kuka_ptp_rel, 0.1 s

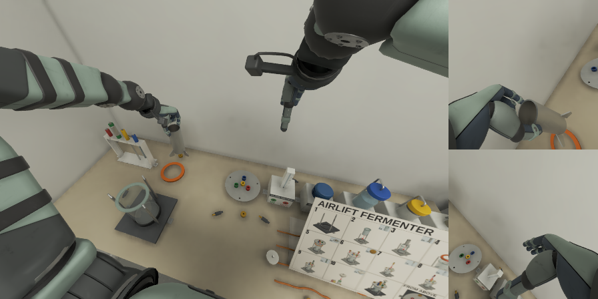R joints 158 8 68 88 74 -31 -12, 457 -22 512, 0 0 -100, 100 0 0, 81, tips 13 -10 103, 18 89 104, 3 90 105, -11 90 102. L joints 165 20 -12 109 -2 -17 -30, 519 327 339, 1 0 -100, -99 15 -1, 28, tips 14 -11 104, 13 -64 105, 5 -38 53, -8 -36 47. Torso joints 744. Base. Camera 131 24 717, 65 19 -73, 28 -96 0

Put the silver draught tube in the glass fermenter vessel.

R: PTP_REL {A1 -0.05, A2 0.13, A3 -0.11, A4 -0.06, A5 -0.04, A6 0.00, A7 -0.16}
L: PTP_REL {A1 1.33, A2 -4.01, A3 -6.70, A4 1.66, A5 -8.10, A6 -1.00, A7 0.17}
L: GRIP(12.7)
